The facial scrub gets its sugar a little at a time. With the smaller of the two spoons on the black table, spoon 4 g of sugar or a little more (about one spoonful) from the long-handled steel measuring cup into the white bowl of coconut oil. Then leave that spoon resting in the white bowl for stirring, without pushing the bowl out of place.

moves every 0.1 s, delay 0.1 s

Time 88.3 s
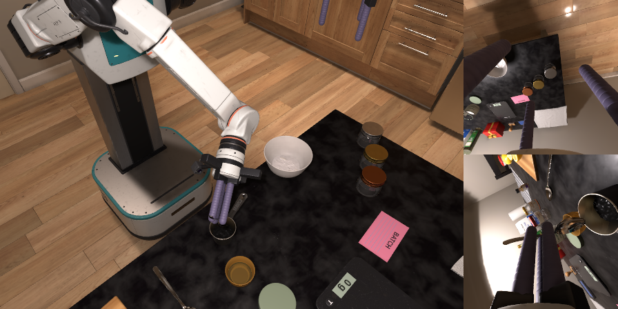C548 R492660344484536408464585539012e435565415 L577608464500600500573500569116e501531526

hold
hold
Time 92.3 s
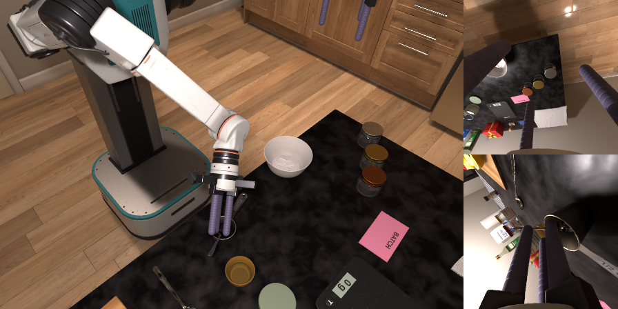C548 R492675345490560421469574560026e427568402 L577608464500600500573500569116e501530526

R497491497512503499500
R494495486515504499500
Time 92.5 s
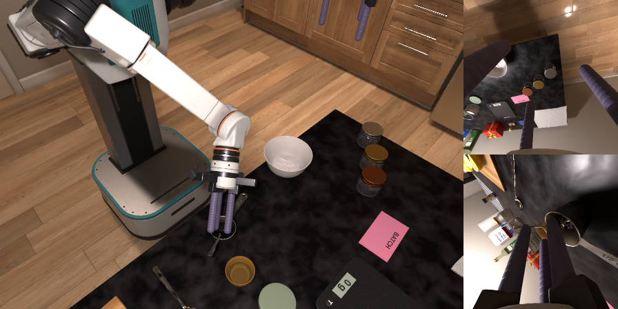C548 R492673346488565425470569565030e423566399 L577608464500600500573500569116e501530526

R492498479516504499500
R492500476515504499500e480517475
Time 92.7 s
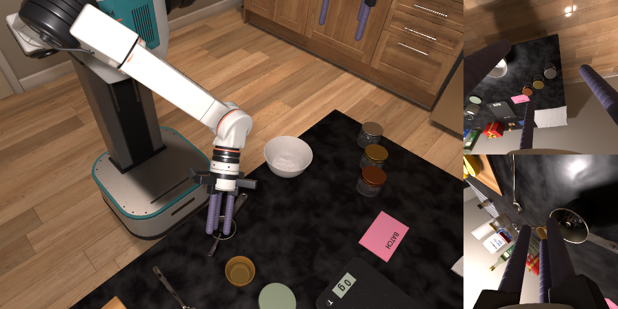C548 R491672342486574434473561574030e418568394 L577608464500600500573500569116e501530526

R493501479512503499500
R494503484509502499500
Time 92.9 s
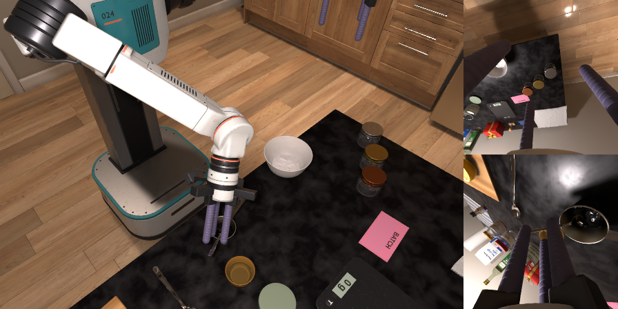C548 R489672337485581443475553581030e414571389 L577608464500600500573500569116e501530526

R496506489
R497507493501501499500
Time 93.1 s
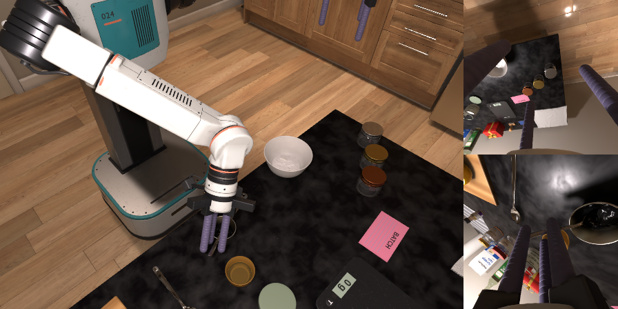C548 R488674333485584448477548585030e413573387 L577608464500600500573500569116e501530526

R498505497
R499501499500500500500
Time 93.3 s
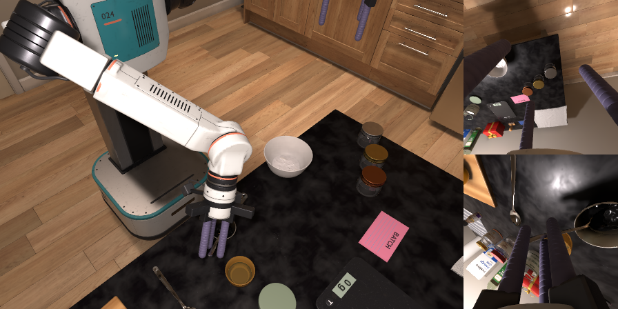C548 R488675332484584449477548585030e413575387 L577608464500600500573500569116e501530526

hold
R499498501500500500481
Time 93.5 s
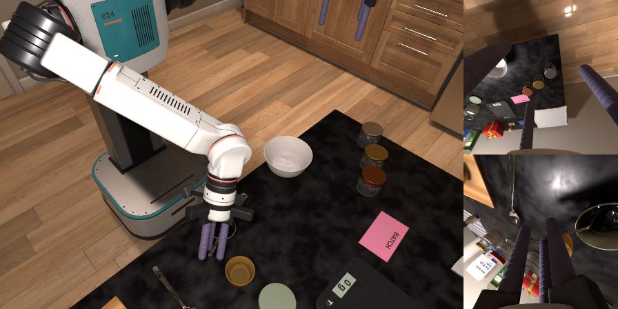C548 R488676332484584449477548585030e413575387 L577608464500600500573500569116e501530526

hold
hold
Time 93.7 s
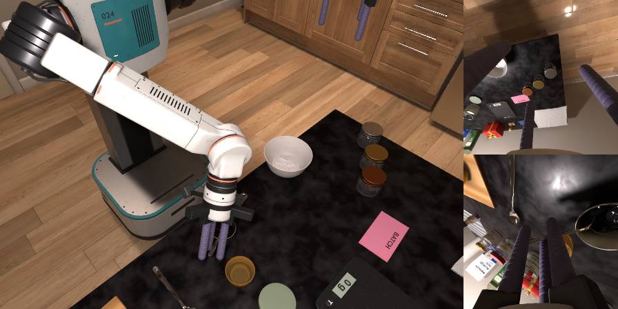C548 R488675332484584449477548585021e413575387 L577608464500600500573500569116e501530526

hold
R499499501499499499500
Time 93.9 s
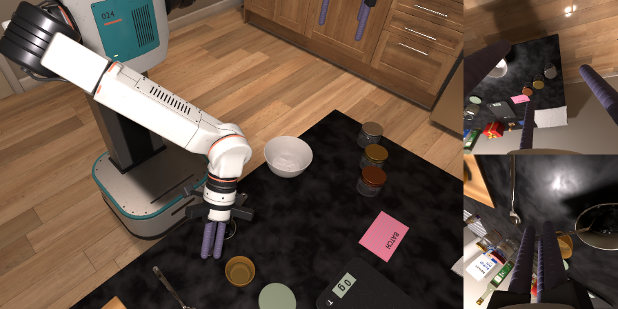C548 R488675332484584449477548585016e413575387 L577608464500600500573500569116e501530526

R499497502496497498494
R499496502493496497500
